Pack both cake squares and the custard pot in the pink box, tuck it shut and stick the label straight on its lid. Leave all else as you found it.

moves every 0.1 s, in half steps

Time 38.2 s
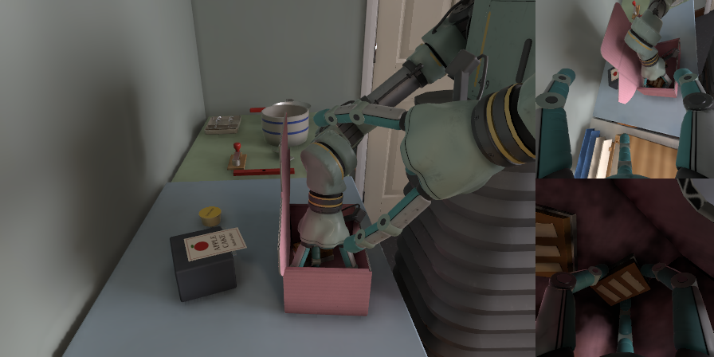C526 R520621380493599486505486401054t500465647i530518647m469519647e542575455 L528547341454556569587514547142t500582647i571459647m429459647e597551259

Rt500507498
hold
hold
Rt500506499i494496498m507495498
Rt500501499i499499499m502497499
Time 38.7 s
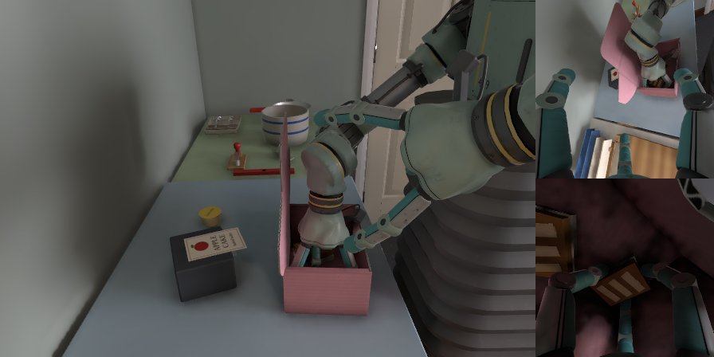C526 R520621380493599486505486401054t500465647i530518647m469519647e542575455 L528547341454556569587514547142t500582647i571459647m429459647e597551259

Rt500496500i504502500m497500500
Rt500494500i505503500m495501500
Rt500494500i506503500
Ri504502500m496501500
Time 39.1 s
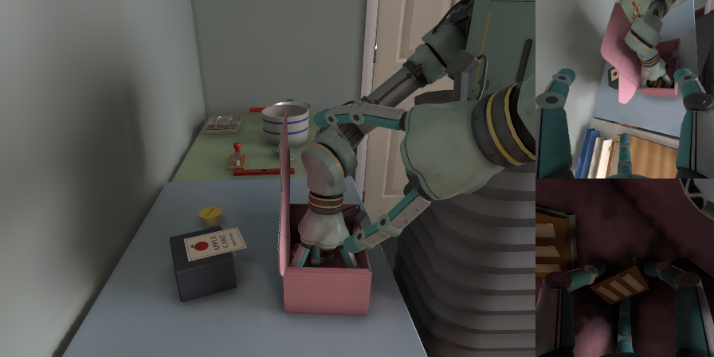C526 R520621380493599486505486401064t500460646i534520647m465520647e543575455 L528547341454556569587514547142t500582647i571459647m429459647e597551259

Rt500499500i502501500m499501500
hold
R501482504
R501456502
R501424502e466458500
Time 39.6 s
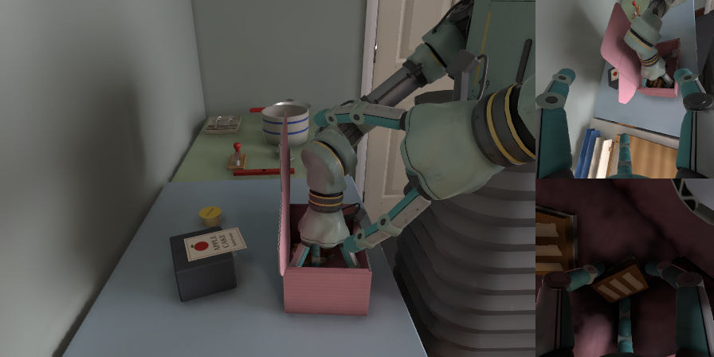C526 R520619380493599486505486401066t500459646i536521647m464521647e542574455 L528547341454556569587514547142t500582647i571459647m429459647e597551259

R503398501e453436498
R504382505e446420502
R506374511e440402509
R513388540503498503500e450406533
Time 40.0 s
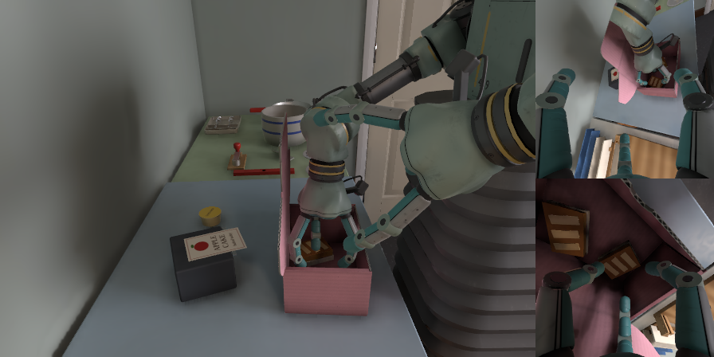C526 R520603380493599486505486401066t500459646i536521647m464521647e534563456 L528547341454556569587514547142t500582647i571459647m429459647e597551259

R526416582506494506500e468424571
R535450625509488510500e490448608
R544478652512486511500e513470632
R544496664512484511500e531486643
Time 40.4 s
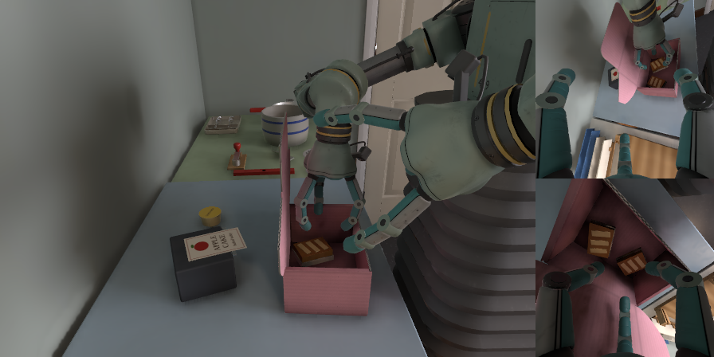C526 R523593392490599488509489401066t500459646i536521647m464521647e531553469 L528547341454556569587514547142t500582647i571459647m429459647e597551259

R542506667514484510500e547494647
R536516667513482508500e566506647
R530520667513482508500e584514645
R520526668515480508500e600518644
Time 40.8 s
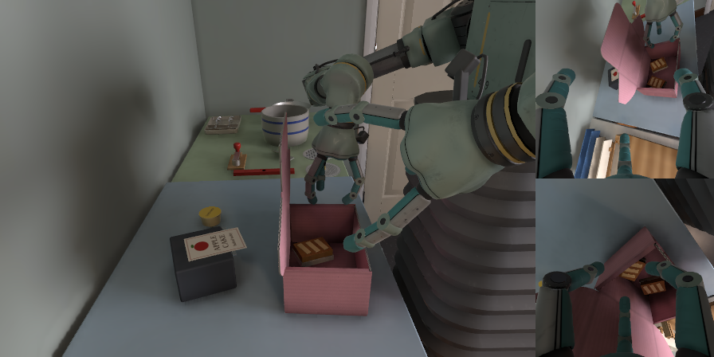C526 R529595420484599494519497402066t500459646i536521647m464521647e539553492 L528547342454556569587514547142t500582647i571459647m429459647e597551259

R509532667515478508500e617524637
R489538663515474508500e627528623
R465544656514470506500
R435546638514466504500
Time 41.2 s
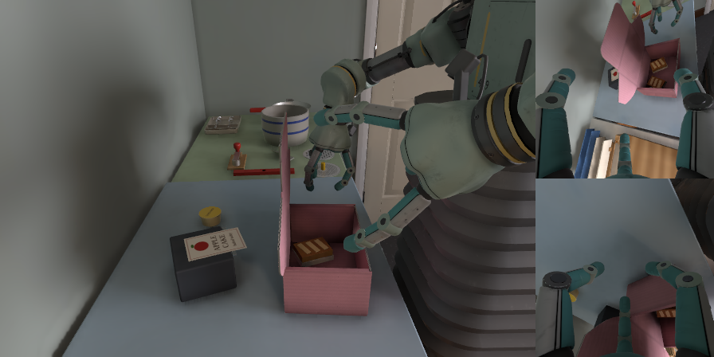C526 R528600445481598498531505405066t500459646i536521647m464521647e558557512 L528547342454556569587514547142t500582647i571459647m429459647e597551259

R402546615511462503500
R372536580509460501500
R351522545504458501500e474522464
R340506511502458499500e440520435
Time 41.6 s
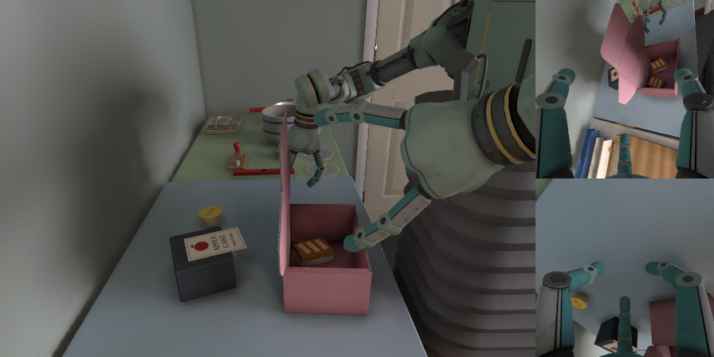C526 R512607460481598500549509414066t500459646i536521647m464521647e564560515 L528547342454556569587514547142t500582647i571459647m429459647e597551259

R335494483497458499500
R337486463494460500500
R338480451491462499500
R342480445489464499500
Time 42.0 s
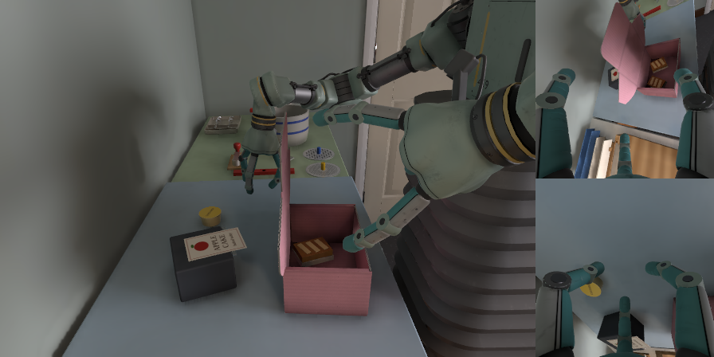C526 R486606457483598494566506425066t500459646i536521647m464521647e552562502 L528547342454556569587514547142t500582647i571459647m429459647e597551259

R345482442489466497500
R361492445489470499500
R386508452491474499500
R421516464494480500500
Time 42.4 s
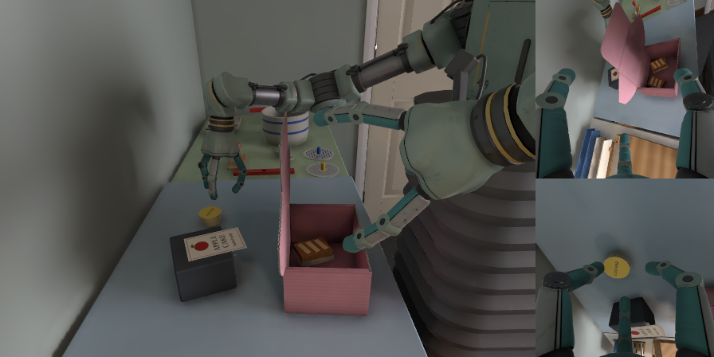C526 R464606449487598485578501437066t500459646i536521647m464521647e537557484 L528547341454556569587514547142t500582647i571459647m429459647e597551259

R457512478
R482504489
R494498495499498503500
hold
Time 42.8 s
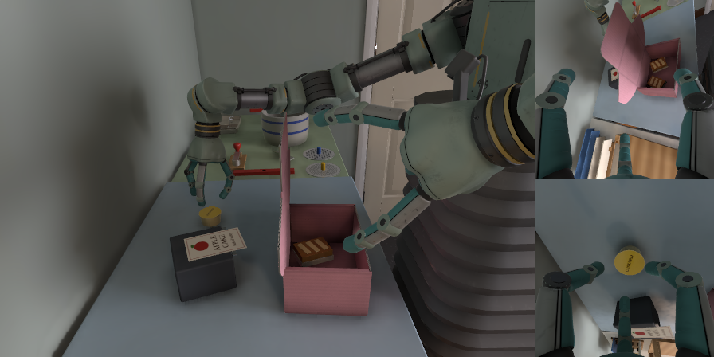C526 R458608446488598483581500441066t500459646i536521647m464521647e533554477 L528547341454556569587514547142t500582647i571459647m429459647e597551259

hold
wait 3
R504496501
hold
R504496501
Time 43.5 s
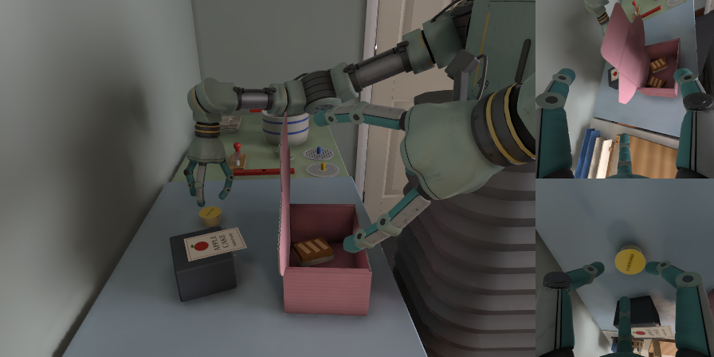C526 R458608446488598483581500441066t500459646i536521647m464521647e533554477 L528547341454556569587514547142t500582647i571459647m429459647e597551259

R504496501
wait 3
R506518500t500497500i502501500m498501500
R510542499
R510562499
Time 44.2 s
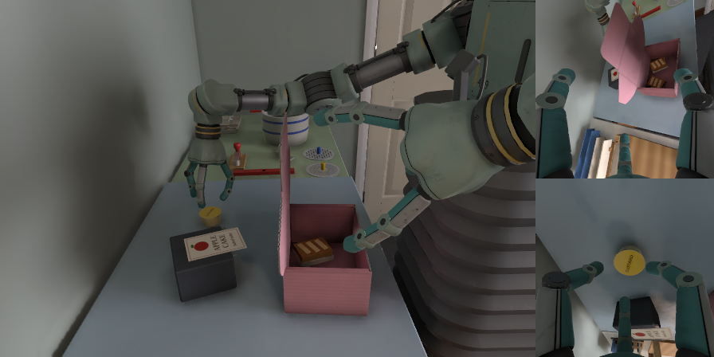C526 R459608446488598483581500441068t500458646i536521647m464521647e534555476 L528547341454556569587514547142t500582647i571459647m429459647e597551259

R508568499
R504564501
R503552501
R503534501
